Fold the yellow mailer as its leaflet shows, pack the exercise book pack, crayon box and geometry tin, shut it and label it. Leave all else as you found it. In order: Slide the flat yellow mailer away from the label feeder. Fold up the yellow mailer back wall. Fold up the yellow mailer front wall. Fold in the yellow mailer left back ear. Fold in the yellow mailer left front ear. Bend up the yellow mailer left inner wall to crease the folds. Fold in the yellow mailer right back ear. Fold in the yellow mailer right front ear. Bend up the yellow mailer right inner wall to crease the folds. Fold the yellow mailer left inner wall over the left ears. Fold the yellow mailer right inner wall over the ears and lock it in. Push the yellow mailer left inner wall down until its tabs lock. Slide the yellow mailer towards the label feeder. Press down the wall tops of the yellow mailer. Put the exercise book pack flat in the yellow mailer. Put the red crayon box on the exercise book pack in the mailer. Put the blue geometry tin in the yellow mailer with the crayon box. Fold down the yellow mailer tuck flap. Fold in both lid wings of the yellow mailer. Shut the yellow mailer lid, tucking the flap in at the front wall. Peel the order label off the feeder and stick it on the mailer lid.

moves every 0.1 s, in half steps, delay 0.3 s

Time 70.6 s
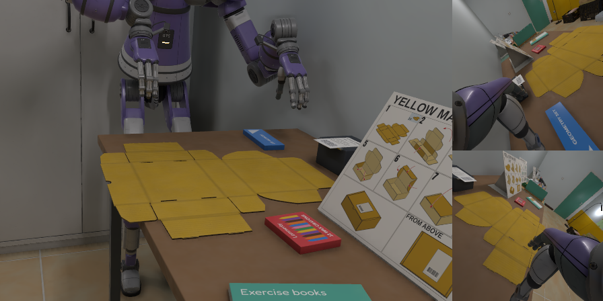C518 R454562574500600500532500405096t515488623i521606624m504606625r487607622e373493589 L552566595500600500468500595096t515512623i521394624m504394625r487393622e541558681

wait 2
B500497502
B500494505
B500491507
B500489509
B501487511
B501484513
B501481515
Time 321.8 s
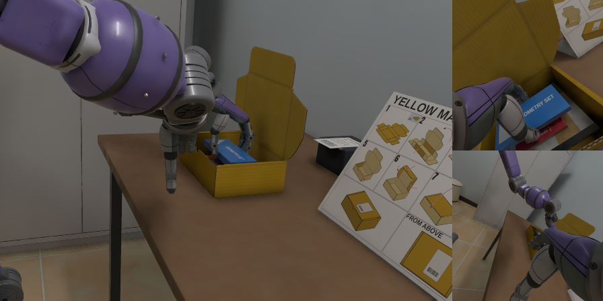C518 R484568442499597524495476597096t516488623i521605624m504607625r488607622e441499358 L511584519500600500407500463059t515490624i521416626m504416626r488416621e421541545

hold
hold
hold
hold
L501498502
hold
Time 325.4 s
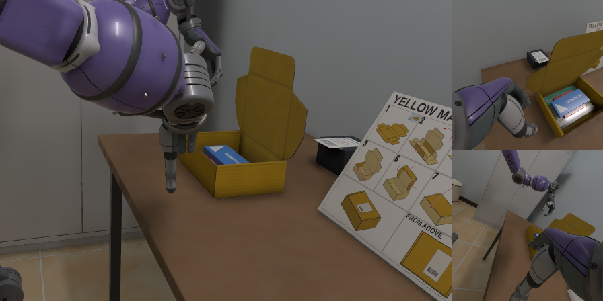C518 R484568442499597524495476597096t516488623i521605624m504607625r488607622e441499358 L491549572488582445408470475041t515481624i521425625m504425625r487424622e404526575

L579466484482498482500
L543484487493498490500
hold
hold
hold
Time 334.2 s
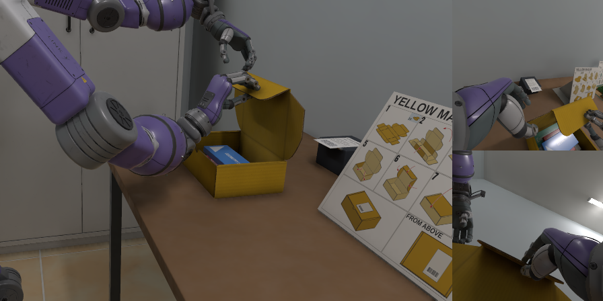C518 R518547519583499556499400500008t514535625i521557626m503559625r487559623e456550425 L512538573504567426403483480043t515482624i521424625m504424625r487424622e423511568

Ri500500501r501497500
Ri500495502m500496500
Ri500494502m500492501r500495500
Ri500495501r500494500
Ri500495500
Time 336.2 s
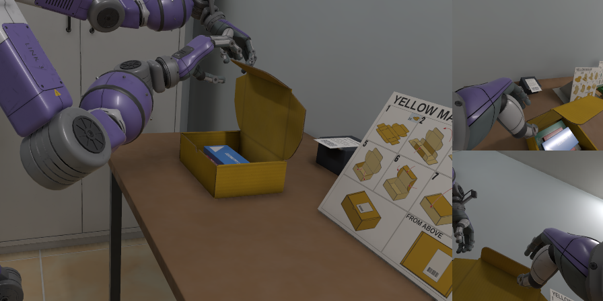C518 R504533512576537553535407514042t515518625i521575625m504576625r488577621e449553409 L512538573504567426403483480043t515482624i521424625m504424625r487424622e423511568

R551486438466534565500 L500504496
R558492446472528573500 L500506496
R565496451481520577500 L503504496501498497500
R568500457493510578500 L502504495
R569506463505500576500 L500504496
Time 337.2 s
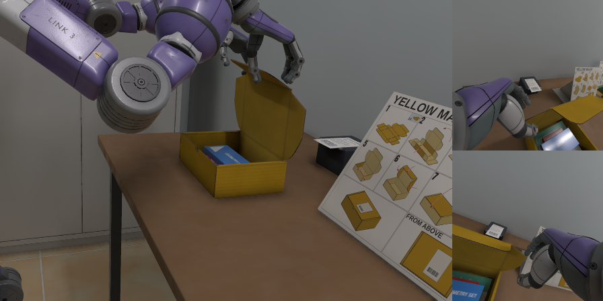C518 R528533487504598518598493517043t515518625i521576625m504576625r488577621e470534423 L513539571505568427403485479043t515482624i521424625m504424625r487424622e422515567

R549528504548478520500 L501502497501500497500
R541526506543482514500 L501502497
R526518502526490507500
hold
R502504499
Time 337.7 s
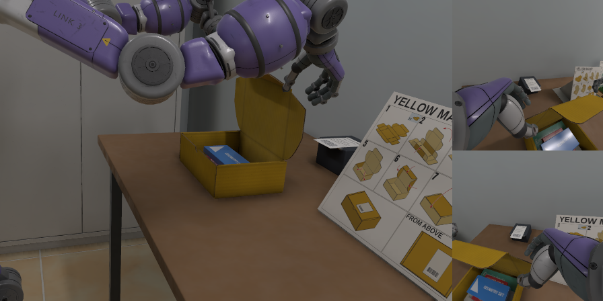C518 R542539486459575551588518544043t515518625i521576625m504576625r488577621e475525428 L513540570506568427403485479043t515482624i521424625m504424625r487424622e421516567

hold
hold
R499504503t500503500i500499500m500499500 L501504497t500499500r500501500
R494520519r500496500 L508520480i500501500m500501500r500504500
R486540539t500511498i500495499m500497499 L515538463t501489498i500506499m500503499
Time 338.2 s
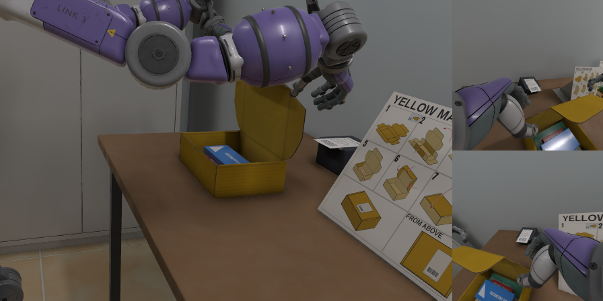C518 R545540487454568558585515550043t515518625i521576625m504576625r488577621e477521429 L513540570506568427403486479043t515482624i521424625m504424625r487424622e421516567

R483552549t500502500i500498500m500498500r500499500 L521550453499498503500t500498500i500502500m500502500
R486546548t500505499i500497500r500495500 L520546456t500497500i500504500m500504500r500504500
R490530530t501516496i500491498m500495499 L512530471t500499501i500503501m500504501r500506500
Rt500502500i500496500m500496500r500496500 Lt500497500m500504500r500506500
R498500501500500500500t500499501i500497500m500496500r500496500 Lt500496500i500504500m500505500r500506500
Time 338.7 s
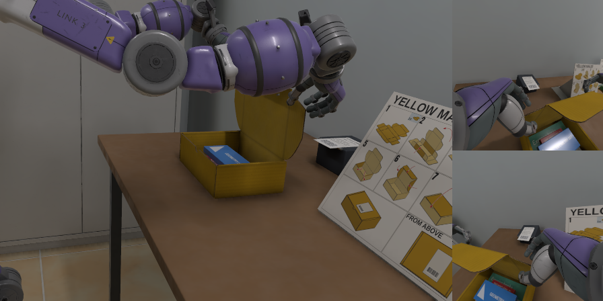C518 R543547494455568558585515550032t515526624i521572625m504574625r488573621e475525432 L516547563506568427404485478034t515476624i521428625m504426625r487428622e422520564

R500500500t499496502i500499501m500497501r500496500 L500500500t500496500i500506500m500505500r500506500
Ri500497500m500496500r500496500 Lt500496500m500505500r500506500
Rt500503500i500497500m500495500r500496500 Lt500496500i500505500m500505500r500506500
Rt500503500i500496500m500495500r500496500 Lt499496500i500506500m500505500r500506500
Rt500503500m500495500r500496500 Lt499496500i500506500m500505500r500506500
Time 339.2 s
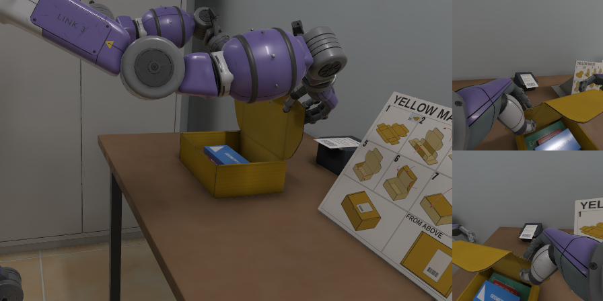C518 R542551498454568558585515550023t515529624i521566625m504568625r488567621e474526435 L517551560506568427404485478025t515473624i521433625m504433625r487436622e422523562

Rt500503500i500497500m500495500r500496500 Lt500496500i500506500m500505500r500506500
Rt500503500i500496500m500495500r500496500 Lt500496500i500506500m500505500r500505499
Rt500503500m500495500r500496500 Lt500496500i500506500m500505500
Rt500503500i500496500m500495500r500496500 Lt500496500i500506500m500505500r501501499
Rt500503500i500496500m500495500r500496500 Lt500495500m500505500
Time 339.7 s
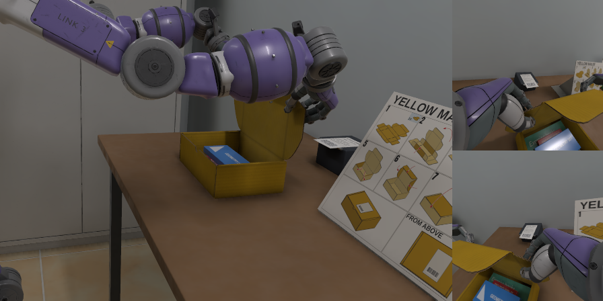C518 R542551498454568558585515550013t515533624i521561625m504561625r488560621e474526435 L517551560506568427404485478011t515467624i521442626m504441625r487446622e422522562

Rt500503500i500496500m500495500r500495500 Lt501492498i499506498m500502499r501501500
Rt500502500i500496500m500499500r500496500 Lt503476489i498515493m501505496r500503499
Rt500499500i500496500r500497500 Lt505463479i498522488m501509494r500505498
Rt500507498i500497499m501496498r500499500 Lt506461477i499524486m501510494r501506497
Rt502523491i499489495m501491496r500497499 Li499525487m501511495
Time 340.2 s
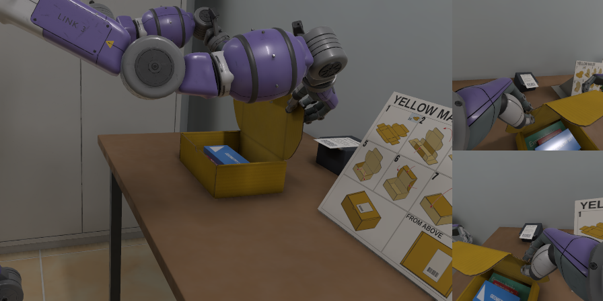C518 R542551498454568558585515550003t515537624i521555625m504554626r488554622e474526435 L517551560506568427404485478001t515463625i521448626m504447626r488448621e422522562

Rt505536481i498482490m501488494r501495498 Lm501510495
R497500499500504500500t506539477i498479489m501487493r501493497 L497500499500498500500
R492502497504520503500m501487493 L491502496496480497500e460542514
R482502496508538503500 L484504490491460496500
R475504495513548503500m497487493 L477504485488450495500
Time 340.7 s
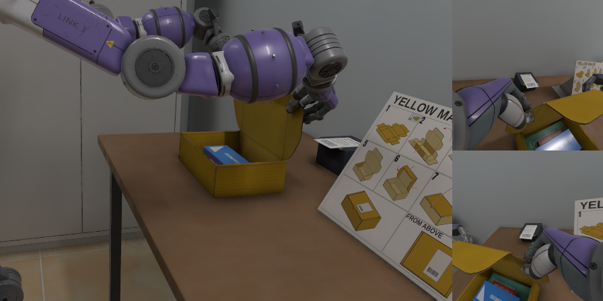C518 R542551498454568558585515550000t516539624i522552625m504552625r487552622e474526435 L517551560506568427404485478000t516461624i521449626m505448624r488449621e422523562

R471506497513552503500 L477506482488448495500
R472508498513552504500 L478508480488448495500
R471508501514552506500 L480510479487448493500
R471510504514550506500e435554504 L483510475487448493500
R471510506514550506500e441544499 L485510474487448493500
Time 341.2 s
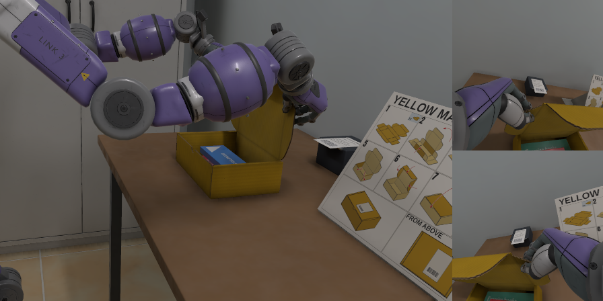C518 R539551496476563573597513521000t516539624i522551624m509552625r487551621e462544429 L514551559532563430415487449000t516461624i521449626m505448624r488449621e407538565

R471512508514552506500t505539477i498481490m497486493e446536496 L484512472486448494500
R471512508514550506500e451530505 L485512471486448494500
R471514510514550506500e455526514 L488512472486448494500
R474514511514550506500t508539477i499482490m504487493r502491496e462520522 L490512471486448494500e505538417
R478514514516552510500e470514533 L497512472483448493500e513522433
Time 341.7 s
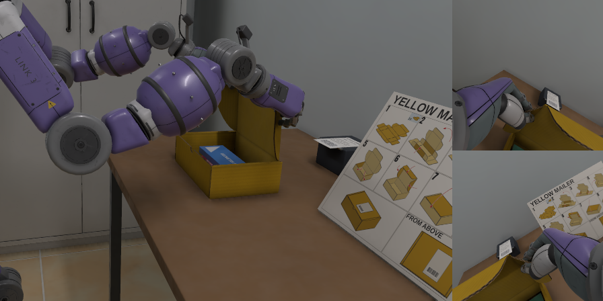C518 R534551495512555583596514477000t515539624i521551624m506552625r487552622e446557427 L510551556566555448446486417000t516461624i521449626m505448624r488448621e395552556

R483512520517552511500e482506543 L502510474480448492500e523514435
R489510522519554511500t506539477i498483491m501485492r501490495e491498549 L509508473478446493500e534508422
R489510522520550508500e487498554 L509510473480450492500i497522488r501508496
R479520511521530496500e467512524 L495518473489470483500
R467530501521510485500e444524483 L477530473498490474500
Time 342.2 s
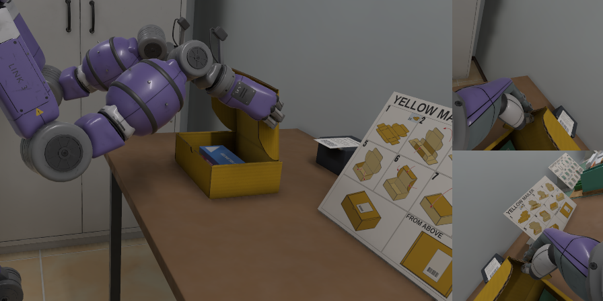C518 R530552496549547574575521437000t515539624i521550624m505554626r488555622e438561433 L507552553586546481489479403000t515462624i521450625m505447624r488446622e396560538

R459538494520498478500e433528458 L468538472502502470500
R459546494520494481500e432524454 L466544473502506472500
R450568490521488492500t508539478i497484492m501483491e429522444 L458568470492512479500
R444588486517482503500e432516433 L451588469487516488500
R459580490502478499500t507539477i497482490r502490496e457506434 L464580478499522498500t507461478i497523487m499514493r500508497
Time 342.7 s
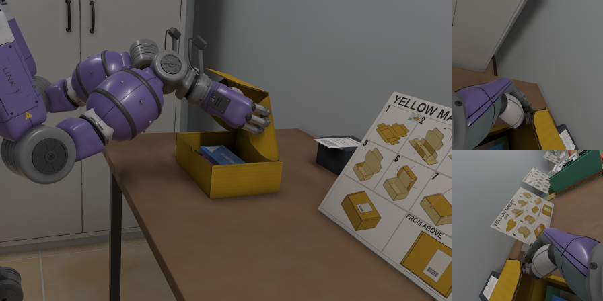C518 R524555495569530565561524424000t514539624i522550624m504555627r487557622e428565434 L502554549595530501509475404000t514461624i521450625m506446625r488443622e391565526

R485552497488476490500e490498440 L487554491517524503500
R499534498478474484500e511492443 L497536499527526504500
R500534496477474485500t507531485i498484492m501485493r500494498 L498534501528526506500t507469485i497519490m500512494r500504498
R503528496485480492500t501511496i499494497m500496498r500501500 L502528504519522506500t500489496i499508497m500504498r500499500
Rt497500500i501498500m500502501r499505502 Lt496500499i500502499m500499500r500496501
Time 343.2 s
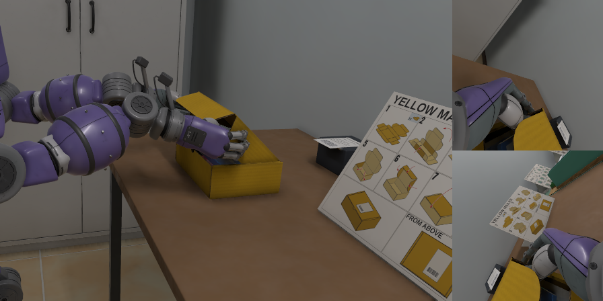C518 R514566491566519573570521431000t511539623i522551624m504557628r487558623e414568421 L492566545598519493498478403001t511462623i522449626m505444626r488443622e372568526

Rt497500500i502499500m499503501r500506501 Lt496500499i499501499m500497500r500495502
Rt497501499i501500499m500504500r500505501 Lt497499499i499500499m501496501r500496501
Rt498502499i500501499m500504500r500504500 Lt498499499i499500499m501496500r500496500
Rt499499499i500506500m500507499r500507500 L501506502t499502499i500495499m500494500r500494500
Rt500494500i500511501m500508499r500507499 Lt501507500i500488499m499493499r500493500
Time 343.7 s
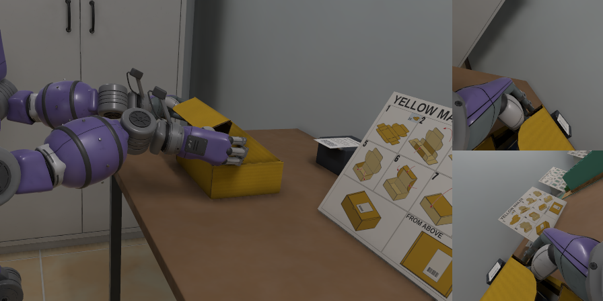C518 R513570490560521577578505438008t514533624i522554625m504557628r487558623e415567415 L491570545597522485486494401008t513467624i523445626m505444626r488443622e368567531

Rt501492500i499511500m500505498 Lt502508501i499488500
Rt502493500i499505500r500502499 Lt503505501i499494500m499497500
R495498498t502499500m500499499 L496498500t502500501m499499500r500499499
R476484483t501503501r500499500 L471484497t501497500i500502500
R458472461 L443470498
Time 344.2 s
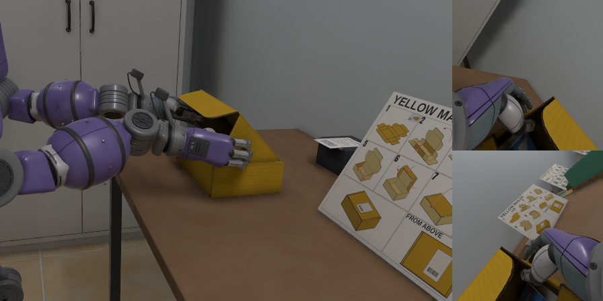C518 R514571490558522578580506440023t513528624i522565625m504567626r488567622e416567413 L492570545596523483484494401024t513473623i522434625m505435625r488434622e368567532

R461466432e475484425 L424466519t500498500e430486529
R479472419 L426472540e429478545
R494482440 L453484535e451482536
Le484492513
L501500502
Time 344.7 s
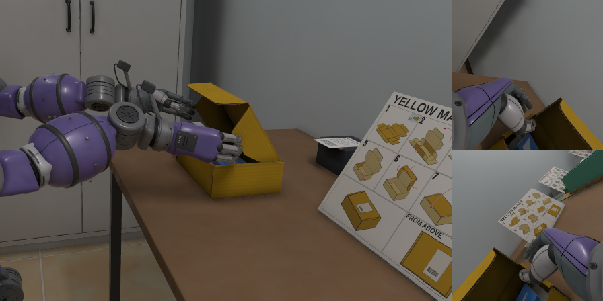C518 R508567485557522579580506440023t515528625i521565625m504566625r488566622e411565405 L484566545596523483484494401023t515473624i521435625m504434625r488434621e359566535

hold
Li500499500
Lt515495500i500489502m500495502
Lt538477492i502459497m500478505r499487503
Lt549459477i504443486m500446499r497462501
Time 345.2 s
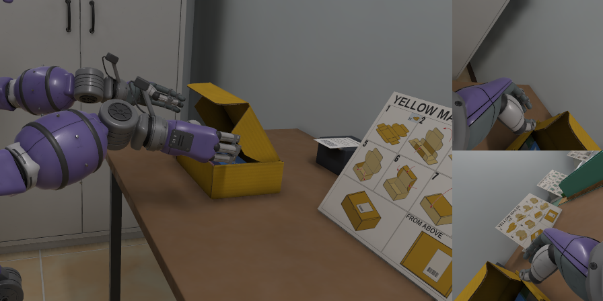C518 R506563475558522579580506440022t515528625i521565625m504566625r488566622e410563397 L476563550596523483484494401023t515472624i521435625m504434625r488433621e352563540

Lt535446462i505440472m500425479r496437487
Lt502444456i503467480m500441473r496443478
Lt488463471i501486489
Lt488484488i501493493m500490490r499487489
Lt494495497r500493493
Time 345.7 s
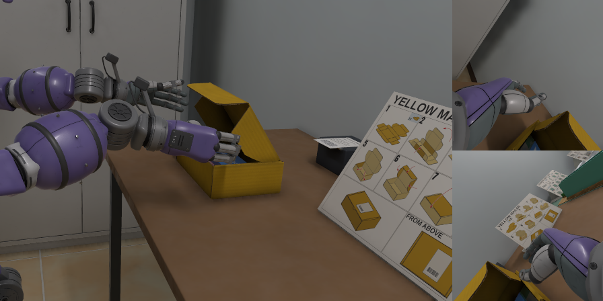C518 R506563475558522579580506440022t515528625i521565625m504566625r488566622e410563397 L476563550596523483484494401042t568433603i525375613m504378625r485393622e353563540

R500498496497498499500t500497500i500502501m500502500r500502500 L498500501502502504500t497499500r500495494
R500480478486492494500t500492500i500508501m500508500r500508500 L495492498510514524500
R498458461471486488500t500487499i500513500m500513500r500512500 L490486494518528545500
R493442468464480482500t500484500i500516500m500516500r500513500 L488484490525538557500
R485438488461478482500t500487500i500513500m500513500r500513500 L487486488525544557500
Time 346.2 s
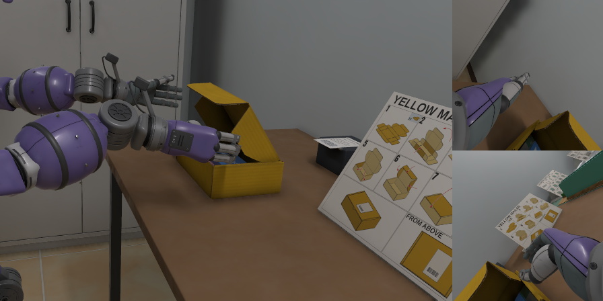C518 R506563475557523579580505440023t515528625i521566625m504566625r488566622e411562397 L476563550596524483484494402030t556396574i527357597m504346602r482356599e352563540

R477438512460478480500m500507500e559452452 L490484489525552554500e544406621
R473442532460480480500e562462475 L495484491524556551500e550404602
R472448546462482479500e561478500 L500482496523560545500
R474452554465482480500 L505480497521562541500
R476462559466482481500 L512480501517564534500
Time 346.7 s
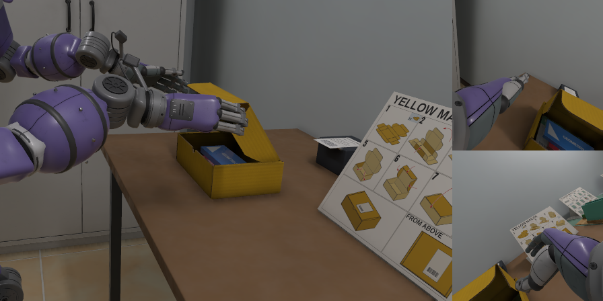C518 R503550470549539578587477457061t515509625i521585626m504585625r487585622e421551379 L472561547567565465453500412030t555396575i527357597m504346602r482355597e360546570

R479464565468484481500 L518478504516568528500
R483470572469484480500 L529482508514574522500
R490476573470484481500e556506561 L536488509510574515500
R495480574469486480500e558500565 L547494509505574506500
R500484574469486480500 L556502512503572501500
